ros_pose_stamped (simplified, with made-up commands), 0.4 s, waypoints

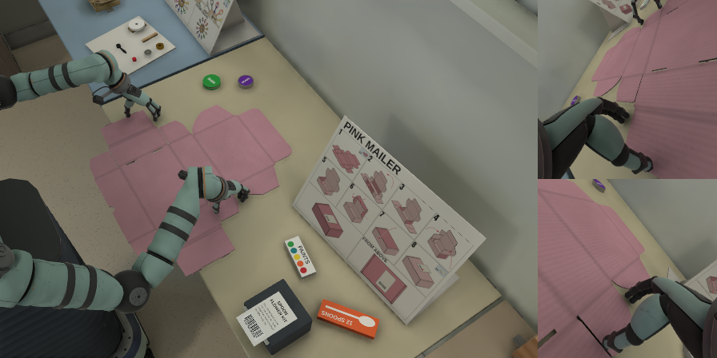R 591 -167 17, -11 -1 -99, 99 9 -12, 65, tips 13 0 105, 18 78 105, 3 78 105. L 525 241 18, -9 6 -99, -81 57 11, 68, tips 13 0 105, 18 -80 105, 3 -81 105. Base. Camera 289 -826 1207, 30 47 -83, 84 -54 0
right_pose: {position: {x: 0.5909, y: -0.1669, z: 0.0173}, orientation: {x: -0.675, y: -0.736, z: 0.043, w: 0.039}}
right_gripper: {position: 0.0652}
right_thumb: {thumb_x: 0.0128, thumb_y: 0.0004, thumb_z: 0.1046}
right_index: {index_x: 0.0179, index_y: 0.0784, index_z: 0.1054}
right_middle: {middle_x: 0.0034, middle_y: 0.0781, middle_z: 0.1053}
left_pose: {position: {x: 0.5254, y: 0.2407, z: 0.0175}, orientation: {x: 0.459, y: -0.887, z: -0.049, w: 0.028}}
left_gripper: {position: 0.0683}
left_thumb: {thumb_x: 0.0128, thumb_y: 0.0003, thumb_z: 0.1047}
left_index: {index_x: 0.0177, index_y: -0.0805, index_z: 0.1049}
left_middle: {middle_x: 0.0033, middle_y: -0.0807, middle_z: 0.1054}
base: {forward: 0.0000, left: 0.0000, turn_left: 0.000}

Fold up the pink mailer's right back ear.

right_pose: {position: {x: 0.5961, y: -0.1684, z: 0.0391}, orientation: {x: -0.630, y: -0.776, z: -0.008, w: 0.025}}
right_gripper: {position: 0.0473}
right_thumb: {thumb_x: 0.0128, thumb_y: 0.0099, thumb_z: 0.1046}
right_index: {index_x: 0.0179, index_y: 0.0683, index_z: 0.1055}
right_middle: {middle_x: 0.0034, middle_y: 0.0687, middle_z: 0.1054}
left_pose: {position: {x: 0.5294, y: 0.2002, z: 0.0369}, orientation: {x: 0.389, y: -0.920, z: -0.040, w: 0.024}}
left_gripper: {position: 0.0806}
left_thumb: {thumb_x: 0.0128, thumb_y: 0.0101, thumb_z: 0.1037}
left_index: {index_x: 0.0178, index_y: -0.0884, index_z: 0.1045}
left_middle: {middle_x: 0.0033, middle_y: -0.0903, middle_z: 0.1052}
base: {forward: -0.0002, left: 0.0000, turn_left: 0.000}
